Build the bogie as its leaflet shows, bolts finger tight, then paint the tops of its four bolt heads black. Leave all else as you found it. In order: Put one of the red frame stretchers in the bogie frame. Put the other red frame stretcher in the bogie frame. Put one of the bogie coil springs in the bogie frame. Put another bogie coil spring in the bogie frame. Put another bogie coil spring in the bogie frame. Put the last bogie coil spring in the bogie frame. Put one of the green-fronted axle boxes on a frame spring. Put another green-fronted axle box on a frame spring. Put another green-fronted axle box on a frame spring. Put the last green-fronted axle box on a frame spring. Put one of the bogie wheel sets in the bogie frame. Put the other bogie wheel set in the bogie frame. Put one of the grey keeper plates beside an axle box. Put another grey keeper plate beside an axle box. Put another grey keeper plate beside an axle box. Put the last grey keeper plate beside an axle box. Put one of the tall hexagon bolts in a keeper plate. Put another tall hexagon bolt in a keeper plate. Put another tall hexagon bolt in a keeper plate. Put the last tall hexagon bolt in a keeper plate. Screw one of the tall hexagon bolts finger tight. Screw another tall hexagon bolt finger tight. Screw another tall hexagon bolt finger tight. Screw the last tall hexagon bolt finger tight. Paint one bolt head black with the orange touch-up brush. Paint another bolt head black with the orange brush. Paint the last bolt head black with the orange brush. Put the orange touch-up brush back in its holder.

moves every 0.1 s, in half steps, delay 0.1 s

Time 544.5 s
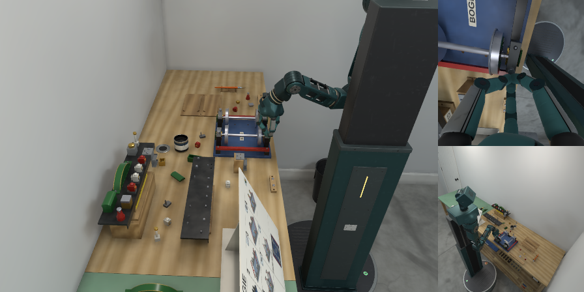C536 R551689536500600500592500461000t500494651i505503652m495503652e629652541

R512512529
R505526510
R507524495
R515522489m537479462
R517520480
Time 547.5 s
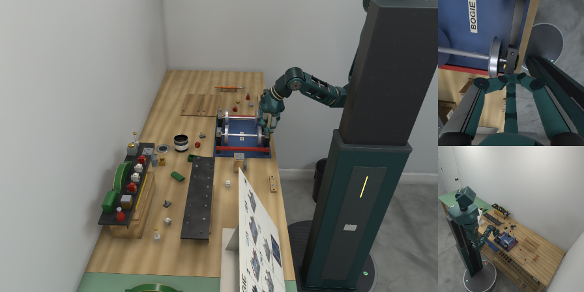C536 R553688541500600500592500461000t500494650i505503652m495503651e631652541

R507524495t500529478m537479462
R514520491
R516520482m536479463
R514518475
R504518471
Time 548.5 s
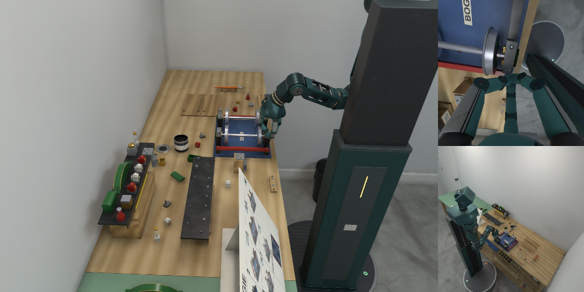C536 R552691535500600500592500461000t500495650i505503652m495503651e630652541

R497470516t500519486i472484473m527484475
R499476523t500502496i493496492m507496493
R498486517t500488501i509505500m491505501
Rt500487502i511507501m489507502
hold
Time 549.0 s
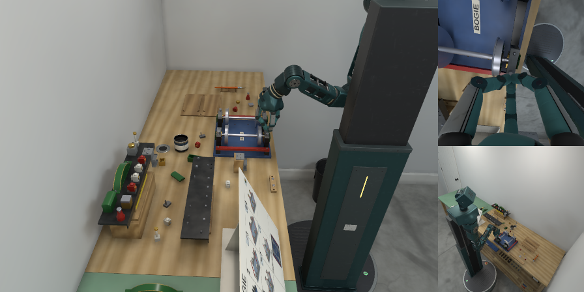C536 R551686539500600500592500461000t500491649i507504651m493504650e628652541

Rt500496501
Ri501501500m499501500
Rt500501500
R503502500i498499500m502499500
R509508505t500503500i496498500m504498500
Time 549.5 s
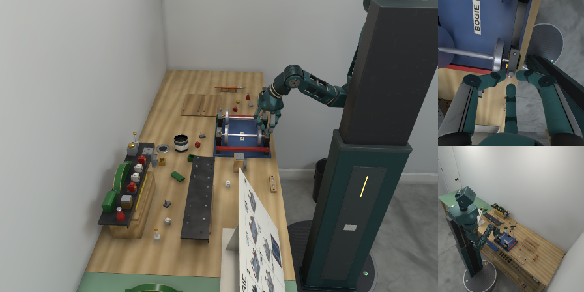C536 R551685539500600500592500461021t500481652i516509652m484509653e628652541

R516512512
R515510510t500503501i496498500m505497500
R506506505t500503501i495497500m505497500
R502516501t500504501m505497500
R501528498t500505500i495497500m505497500
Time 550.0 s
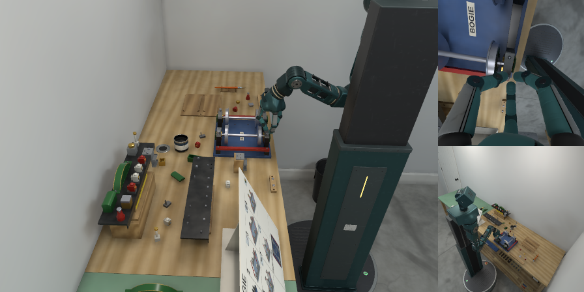C536 R553687541500600500592500461010t500485653i511507653m489506653e631652541

R508524494t500506500i495497500m505497500
R514514491t500501499i495497499m504498500
R516514482t500507496i493496495m507496495
R512510471t500511495i491495494m509495494
R495502466t500510497i490494494m510494494
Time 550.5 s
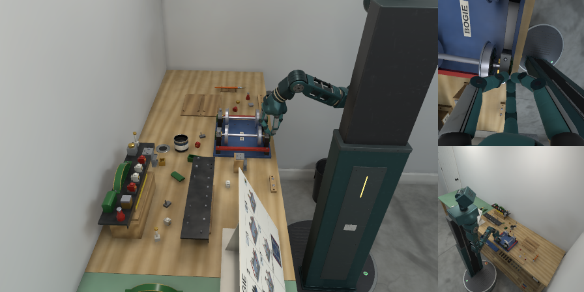C536 R556691540500600501592500460000t500490651i507504653m494503652e635652542

R479500469t500507498i489494494m510494494
R470500482t500506497i488493493m512493493
R469500499t500507496i487492492m513492492
R478488507t500508496i486492491m514492491
R494474510t500510495i485491490m515491490
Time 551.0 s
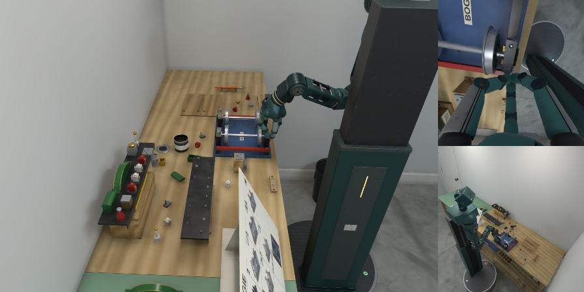C536 R552691535500600500592500461000t500493652i506504653m494503653e630652541

R508476521t500511494i484491489m516491489
R515490534i483490489m517490489
R513514527t500512493i482490488m518490488
R505528510t500513493i481489487m519489487
R507524495t500514492i480489486m520489486
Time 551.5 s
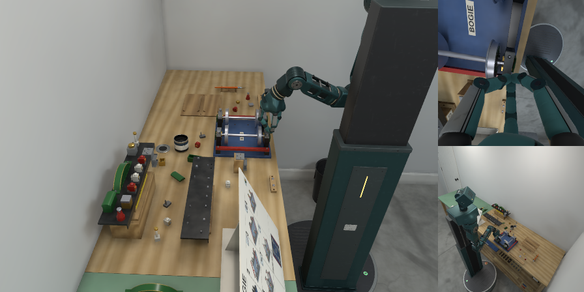C536 R553689541499600500592500461000t500493652i506503653m495503652e632652542

R515522492i479488485m520489486
R517520483t500515491i478488484m521488485
R515520473t500516491i478487483m522487483
R505520473t500516491i477487482m523487482
R494518476t500517490i476486481m524486481
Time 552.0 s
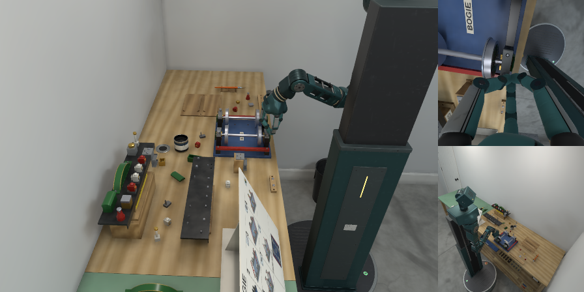C536 R555690538499600500592501461000t500494651i506503652m494503652e634653542

R477506490i475486480m525486480
R473500500t500518488i474485479m526485479
R478486507t500518488i473485478m527485478
R491474511t500517490i475486481m525486481
R506476521t500518488i474485479m526485479
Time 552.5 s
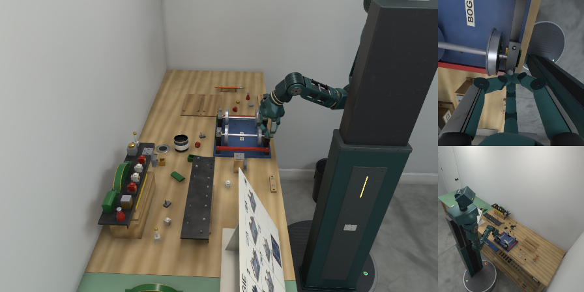C536 R551690536500600500592500461000t500494651i506503652m495503652e630652541

R514492533t500521486i471483475m529483475
R513514527t500522485i470483474m530483474
R506528511t500523485i469482473m531482473
R508522497t500523484i469482472m531482472
R516520490t500524483i468482470m531482471
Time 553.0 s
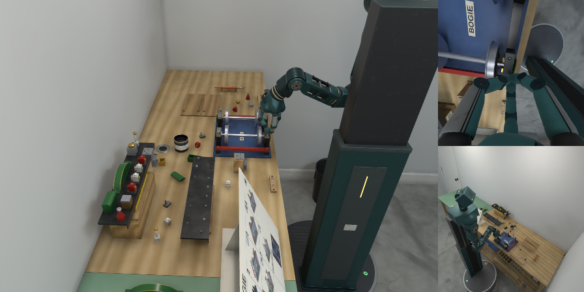C536 R553689541499600500592501461000t500494651i506503652m495503651e632652542

R517520483i467481469m532482470
R515520476t500525482i467481468m533481469
R505518473i466480467m534480468
R494518476t500526482i465480466m534480467
R475504489t500526481i465480465m535480465
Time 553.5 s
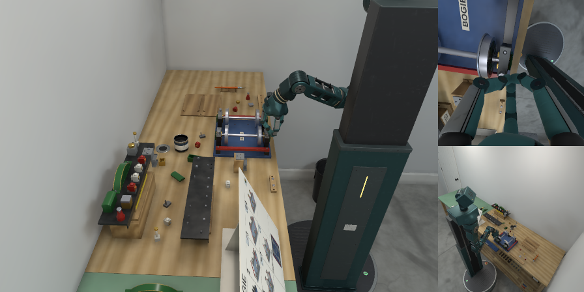C536 R556691537500600500592500461000t500494650i506503652m495503652e634653542

R473500500t500527480i464479464m536479464
R479486506t500527480i464479463m537479463
R491474511t500526481i466480466m534480466
R506476521t500527480i464479464m536479464
R514490533t500529479i463478461m537478461
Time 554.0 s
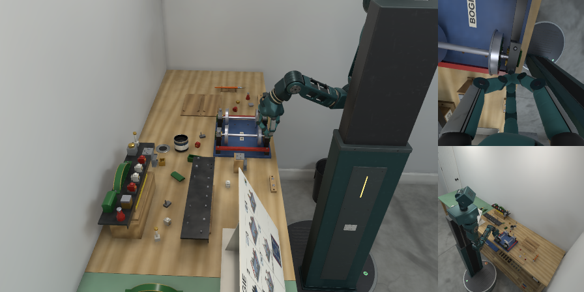C536 R551688537500600500592500461000t500494650i505503652m495503652e629652541

R515514526
R506528511t500529478
R508524497
R515520492m537479462
R517520483
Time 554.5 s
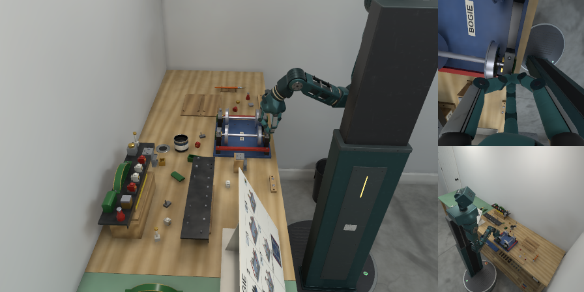C536 R553689541498600500592502461000t500494650i505503652m495503651e632652542

R513518476
R505518473t500528479
R491514476
R475504489
R473498500
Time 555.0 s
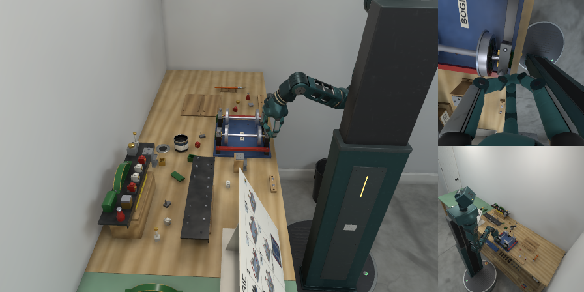C536 R555691536500600500592500461000t500494650i505503652m495503652e633653542

R481486507
R495474509t500524483i468481469m532481469
R507476522t500525482i466480467m534480467
R514492533t500529478i463478460m537478461
R513514527
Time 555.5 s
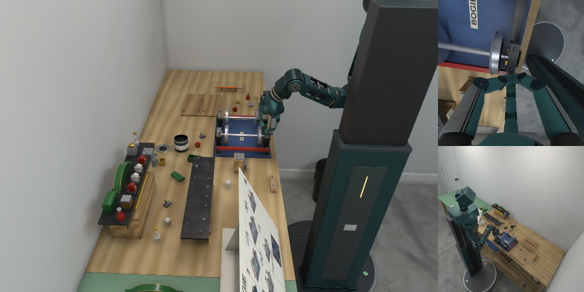C536 R552688538500600500592500461000t500494650i505503652m495503652e629652541

R506526511
R508522497i463478461
R516520490m537479462
R516520482
R513518476t500523483i468481469m532481469
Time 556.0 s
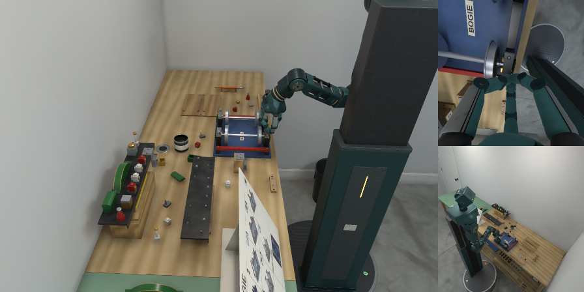C536 R554689540498600500592502461000t500495650i505503652m495503652e634652542

R504518474t500517488i474485477m526485478
R490514478t500511493i481489485m519489486
R475504489t500505497i489494492m511494493
R473498500t500498500i497498498m503498498
R479486506t500497501i498499499m502499499
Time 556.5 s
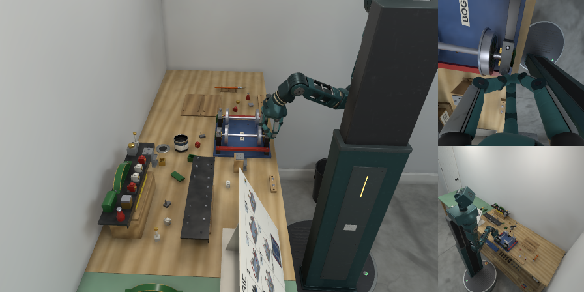C536 R553691535500600500592500461000t500494650i507504652m494504652e631652541

R489474509t500491502i507504501m492504501
R497470516t500487502i510506501m489506501
R499476520t500491501i510506500
R500488516i505503500m495503500
Rt500501500
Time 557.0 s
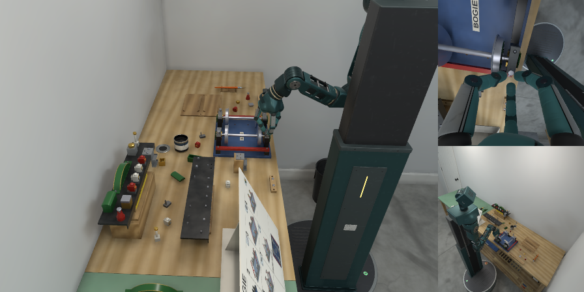C536 R551686539500600500592500461021t500481652i516509653m484509653e628652541

Ri499500500
Rm501500500
Rt500501500
Ri499499500
hold
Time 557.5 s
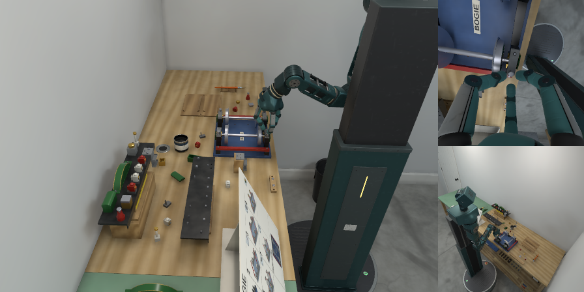C536 R551686539500600500592500461020t500482652i516509653m484509653e628652541

Rm501499500
R498500499
hold
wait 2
R509506508t500504501i495497500m505497500
R517512514
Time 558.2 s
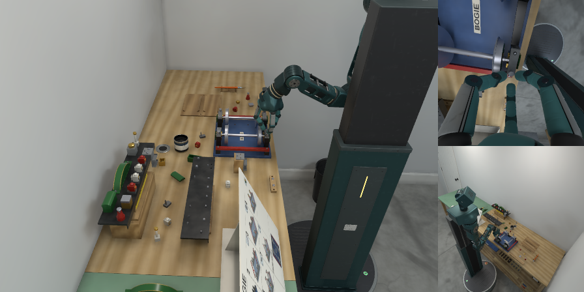C536 R551686539500600500592500461018t500483652i515509653m485508653e628652541

R515510513t500505500i495497500m505497500
R506506505t500506499i495497499m505497499
R502516501t500506500i495497500m505497500
R501528498t500505500i495497500m505497500
R508524494t500505500i496498500
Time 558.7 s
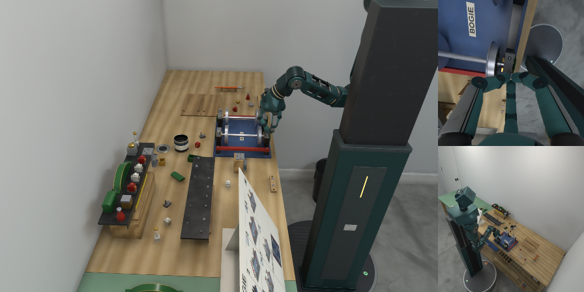C536 R553689541499600500592500461001t500491653i508505653m494504652e632652541

R518520492t500504498i495497497m503499499
R519520485t500516490i480488485m517490488
R517520475t500529480i467481469m529483473
R509518468t500536473i461478459m536479462
R499518465
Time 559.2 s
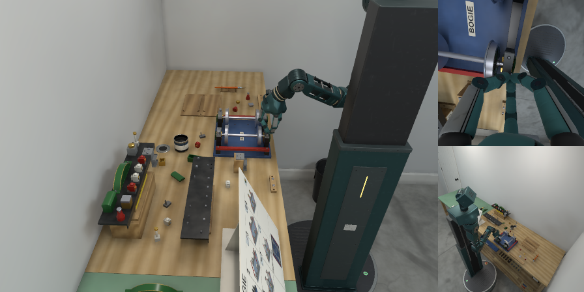C536 R554689540497600502592503460000t500489653i506503652m496502651e633652542

R492518467i463479461m535480463
R484516470494496495500
R481502470
R484490473
R491488486
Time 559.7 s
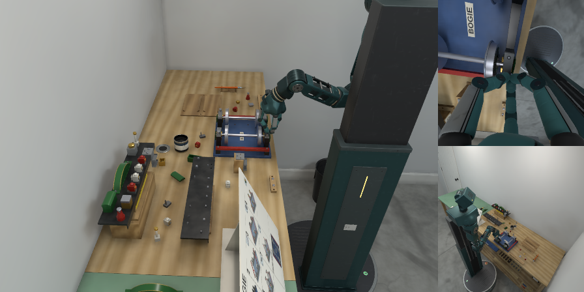C536 R553689540500600503592501460000t500489653i505503652m496502651e630652541

R496490502
R511510515t500531476
R512524511
R514522505
R521520500
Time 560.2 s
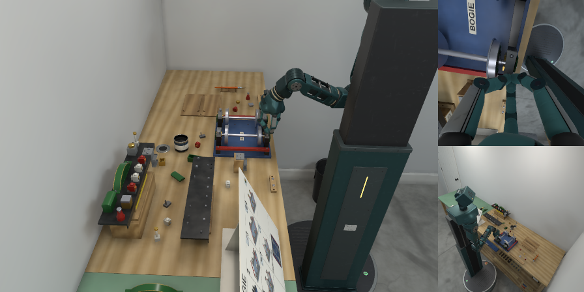C536 R553689540498600500592502462000t500493651i506503652m496502651e632652541

R521520489
R514520478
R505520473t500526482i468482469m530483471
R495520475t500519487i474485478m524486480
R481512489t500513492i481489485m517490487
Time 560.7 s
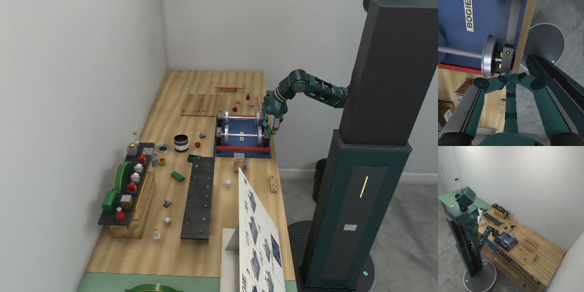C536 R555690537499600500592501461000t500494651i506503652m495503651e633652542

R472506499t500506496i489494492m509495494
R475486507t500500499i498499497m501499499
R489476512t500499499i499499498m500500499
R506476524t500506496i491495494m507496495
R515490534t500520488i475486481m523487482
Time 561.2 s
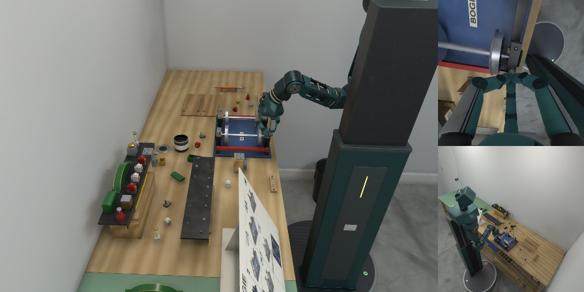C536 R551689536500600500592499462000t500491651i508504652m494503651e629652541

R515512526t500530479i464479465m534481467
R508528509t500496502i502501502m496502503
R508524497t500499502i499500502m499501503
R515518489
R514518481i497498500m502499501
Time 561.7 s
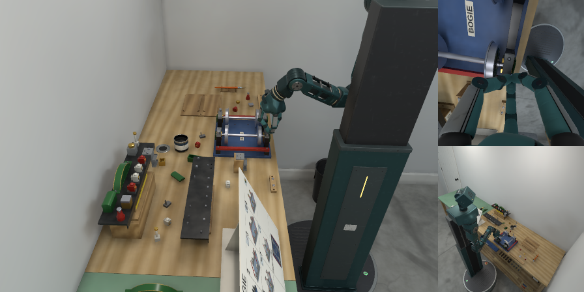C536 R554689541498600500592502461000t500492651i508504653m493504652e633652542

R512520474t500502501m503498500
R504520471t500502501
R493520475t500502501i496498498m504498499
R479512487t500507496i484491490m515491490
R473500500t500519487i469482476m531482476
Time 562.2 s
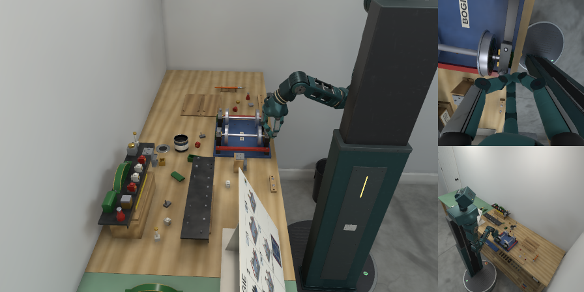C536 R554691536500600500592500461000t500494652i508504654m492504654e632653541

R479486508t500529477i459477458m541477458
R491476511t500525481i465480466m535480466
R502476523t500519486i472484475m528484475
R514492533t500526480i464479463m536479463
R515514526t500529477i461478458m539478458
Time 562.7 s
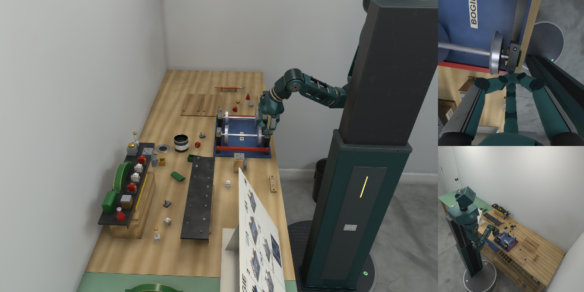C536 R551688538500600500592500461000t500494651i505503653m495503653e629652541

R508526509
R508524497
R515522492t500530478i461477458m539478459
R517520483m538478460
R515520476t500525483i466480467m533481469
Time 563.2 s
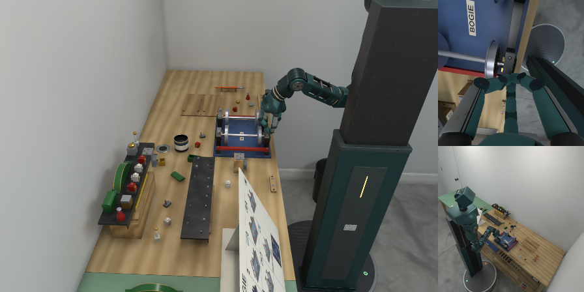C536 R553689541498600500592502461000t500494650i505503653m495503652e633652542

R504518474t500518488i472484476m528484476
R491516476t500512492i479488484m521488484
R476504487t500505496i487492491m513493491
R472500499t500499499i496497497m504497497
R479486506t500498500i496498497m503498498
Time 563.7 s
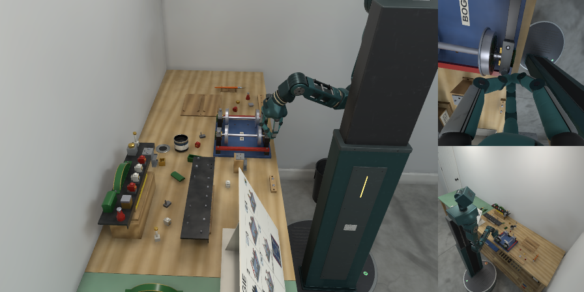C536 R553691535500600500592500461000t500494650i506504653m494504653e630652541

R491474511t500504497i490494493m510494493
R502474525t500501499i495497497m505497497
R514492533i496498498m504498498
R515516526t500494502i501501501m498501501
R508528509t500497501i501500500m499500500
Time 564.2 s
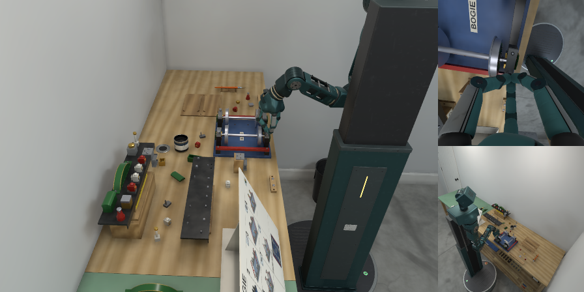C536 R553688541500600500592500461000t500491650i507504653m493504653e631652541

R510524495t500498501
R515520492m499501502
R516518488t500501498i493496495m500500499
R514516478t500515491i477486482m515491488
R507516471t500527482i465480467m530483470
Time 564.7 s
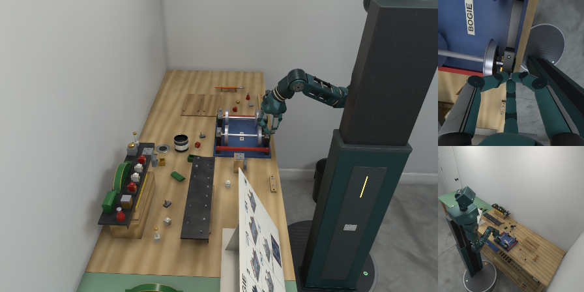C536 R554689540498600500592502461004t500486651i508505653m494504652e633652542

R498514469t500532478i464479462m533481465
R491514471t500531479m532481467
R482510471
R481498473m533481467
R481484473i465480464
